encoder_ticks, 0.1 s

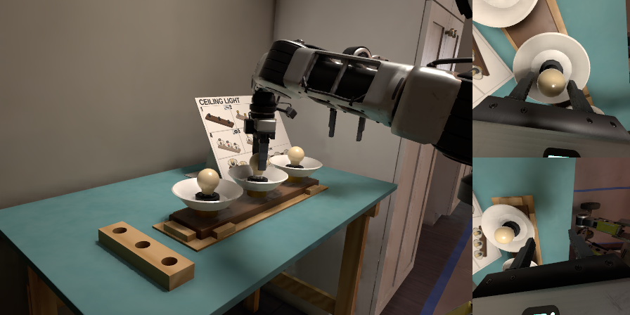R joints 87 58 -71 112 95 -106 135, 400 -250 197, 0 0 -100, -98 -17 0, 66. L joints 99 -6 -109 47 -70 82 100, 539 -37 123, 0 0 -100, -76 65 0, 66. Torso joints 333. Base. Camera 10 693 367, 62 -74 -25, -76 -65 6
3043,2708,1237,3324,3131,844,3580,66,3175,1976,805,2582,1257,2979,3183,66,333,0,0,2048

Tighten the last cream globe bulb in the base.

3043,2708,1237,3324,3131,844,3580,66,3178,1975,797,2581,1265,2976,3320,43,333,0,0,2048
